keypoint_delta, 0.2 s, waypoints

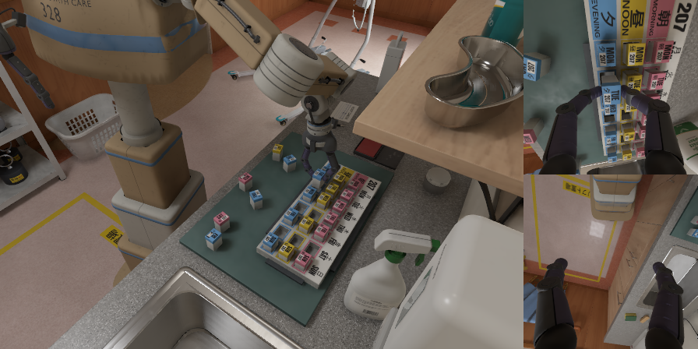R -492 366 601, 0 100 0, 94 0 -35, 126, tips 0 -74 146, 0 74 147. L 164 646 657, 12 99 -8, 82 -14 -56, 21, tips 0 19 146, 0 -19 146. Base. Camera 1640, 1 70 71, 100 -1 0

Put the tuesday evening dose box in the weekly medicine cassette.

R500500500 L499509500487501509512497493t500492497i500514495 B500500500
